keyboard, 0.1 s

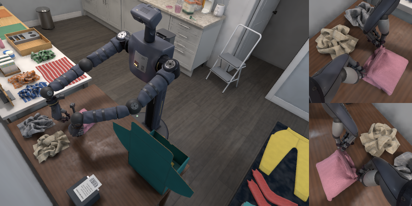R -470 1013 804, 44 80 40, -6 47 -88, 0, tips 13 42 124, 22 51 126, 3 52 125, -12 47 122, -28 49 109. L -367 1013 722, 29 81 51, 84 -47 26, 0, tips 13 -41 124, 22 -52 126, 3 -53 124, -13 -47 122, -27 -50 109. Base. Camera 1057, 8 71 70, 99 -11 0

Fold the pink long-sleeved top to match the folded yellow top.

L> f1
